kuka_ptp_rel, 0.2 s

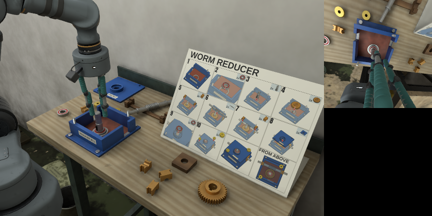R joints -66 83 5 110 -22 77 -94, 401 55 108, 1 -1 -100, 83 -56 2, 34. Torso joints 656. Camera -104 -605 629, 65 53 -54, 62 -78 -1

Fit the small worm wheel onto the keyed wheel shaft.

PTP_REL {A1 2.49, A2 3.77, A3 -1.52, A4 2.46, A5 0.39, A6 -4.98, A7 -2.61}
GRIP(58.0)
